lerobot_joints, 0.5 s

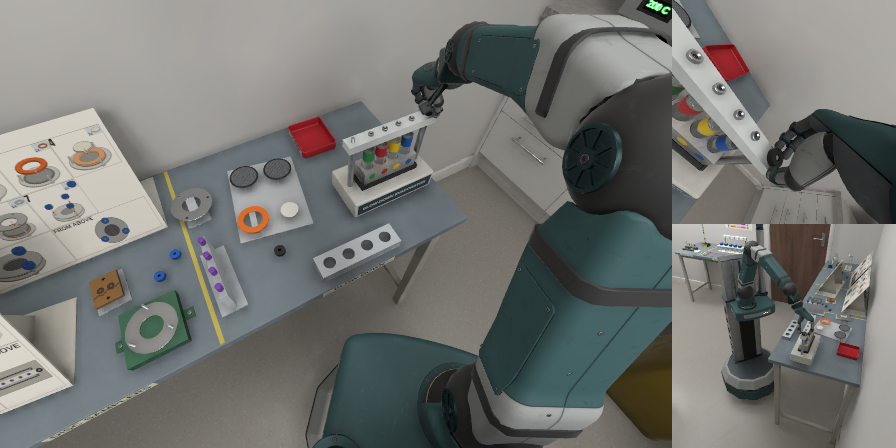R joints -13 15 100 23 -33, 637 128 1007, 23 -29 -93, 78 63 0, 24, tips 15 27 124, 24 68 125, 6 64 125. Torso joints 525. Base. Camera 7 190 1462, 51 13 -85, 25 -97 0
{"j1.pos": -13.1, "j2.pos": 15.4, "j3.pos": 100.1, "j4.pos": 22.5, "j5.pos": -33.4, "grip.pos": 25, "thumb_x.pos": 15.2, "thumb_y.pos": 27.0, "thumb_z.pos": 124.2, "index_x.pos": 23.9, "index_y.pos": 68.3, "index_z.pos": 125.4, "middle_x.pos": 6.0, "middle_y.pos": 63.9, "middle_z.pos": 125.1, "t1.pos": 525.3, "forward.pos": 0.0, "left.pos": 0.0, "turn_left.pos": 0.0}

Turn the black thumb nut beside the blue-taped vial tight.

{"j1.pos": -13.1, "j2.pos": 15.5, "j3.pos": 100.1, "j4.pos": 22.5, "j5.pos": -33.4, "grip.pos": 2, "thumb_x.pos": 19.5, "thumb_y.pos": 63.2, "thumb_z.pos": 108.7, "index_x.pos": 20.8, "index_y.pos": 47.0, "index_z.pos": 118.9, "middle_x.pos": 5.8, "middle_y.pos": 49.7, "middle_z.pos": 119.1, "t1.pos": 525.3, "forward.pos": 0.0, "left.pos": 0.0, "turn_left.pos": 0.0}
